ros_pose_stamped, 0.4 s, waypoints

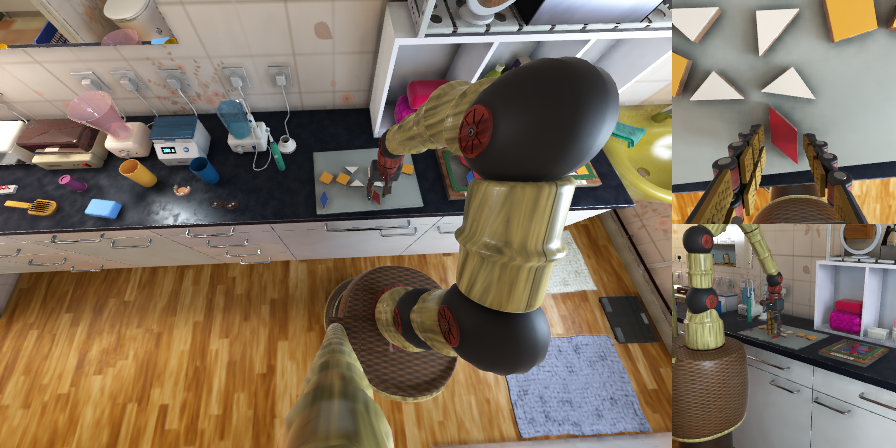R 466 77 48, 0 0 -100, 10 -100 0, 43. Camera 31 198 812, 36 3 -93, 9 -100 0
pose: {position: {x: 0.4657, y: 0.0769, z: 0.0475}, orientation: {x: -0.999, y: -0.049, z: 0.000, w: 0.001}}
gripper: {position: 0.0428}

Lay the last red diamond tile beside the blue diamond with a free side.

pose: {position: {x: 0.4668, y: 0.0767, z: 0.0346}, orientation: {x: -0.999, y: -0.049, z: -0.001, w: 0.001}}
